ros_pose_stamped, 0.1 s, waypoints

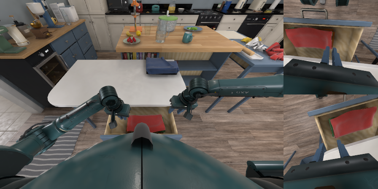R 383 -181 882, 11 14 -98, 0 99 14, 41. L 357 103 862, 10 -10 -99, 18 98 -8, 10. Base. Head 0 49. Camera 107 0 1338, 66 0 -75, 0 -100 0
right_pose: {position: {x: 0.3828, y: -0.1815, z: 0.8820}, orientation: {x: 0.002, y: 0.996, z: 0.071, w: 0.055}}
right_gripper: {position: 0.0405}
left_pose: {position: {x: 0.3565, y: 0.1027, z: 0.8616}, orientation: {x: 0.089, y: 0.994, z: -0.047, w: 0.053}}
left_gripper: {position: 0.0101}
base: {forward: 0.0000, left: 0.0000, turn_left: 0.000}
head: {pan: 0.001, tilt: 0.852}

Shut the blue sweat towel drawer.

right_pose: {position: {x: 0.3829, y: -0.1813, z: 0.8811}, orientation: {x: 0.003, y: 0.997, z: 0.066, w: 0.050}}
left_pose: {position: {x: 0.3098, y: 0.0642, z: 0.8540}, orientation: {x: 0.084, y: 0.994, z: -0.052, w: 0.042}}
base: {forward: 0.0000, left: 0.0003, turn_left: 0.000}
head: {pan: 0.007, tilt: 0.841}
